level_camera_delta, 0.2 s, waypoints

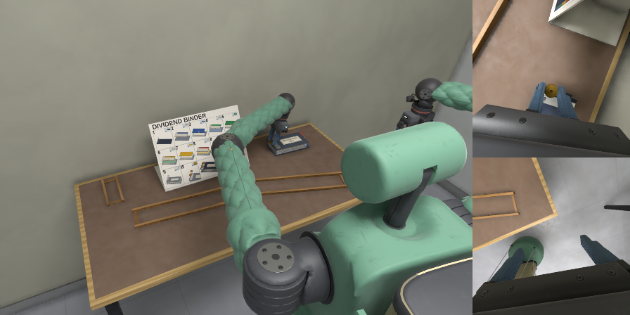R 699 709 1051, 0 100 0, 96 0 28, 110. L 200 914 1316, -22 97 -13, -50 0 87, 24. Base. Camera 996, 1 61 79, 100 -2 0

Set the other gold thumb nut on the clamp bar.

R499499500500500500500 L511502500500500500493 B500500500
